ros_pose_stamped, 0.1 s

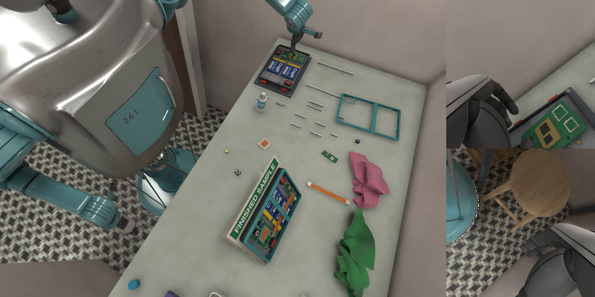R 92 -304 713, -58 -24 -78, 79 5 -61, 96, tips 15 -12 123, 21 106 124, 4 106 125. L 367 631 918, 0 2 -100, 13 -99 -2, 25, tips 16 -19 106, 16 -74 107, 6 -44 74. Base. Camera 495 -196 1544, -23 38 -90, 88 48 -2
right_pose: {position: {x: 0.0919, y: -0.3038, z: 0.7133}, orientation: {x: -0.623, y: -0.708, z: 0.298, w: 0.149}}
right_gripper: {position: 0.0960}
right_thumb: {thumb_x: 0.0150, thumb_y: -0.0120, thumb_z: 0.1231}
right_index: {index_x: 0.0212, index_y: 0.1056, index_z: 0.1243}
right_middle: {middle_x: 0.0041, middle_y: 0.1063, middle_z: 0.1253}
left_pose: {position: {x: 0.3671, y: 0.6306, z: 0.9177}, orientation: {x: -0.998, y: -0.066, z: 0.001, w: 0.008}}
left_gripper: {position: 0.0250}
left_thumb: {thumb_x: 0.0164, thumb_y: -0.0191, thumb_z: 0.1062}
left_index: {index_x: 0.0164, index_y: -0.0743, index_z: 0.1072}
left_middle: {middle_x: 0.0062, middle_y: -0.0439, middle_z: 0.0740}
base: {forward: 0.0000, left: 0.0000, turn_left: 0.000}

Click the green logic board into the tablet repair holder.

left_pose: {position: {x: 0.3714, y: 0.6321, z: 0.9007}, orientation: {x: -0.998, y: -0.061, z: -0.009, w: 0.008}}
left_index: {index_x: 0.0157, index_y: -0.0750, index_z: 0.1074}
left_middle: {middle_x: 0.0063, middle_y: -0.0439, middle_z: 0.0742}
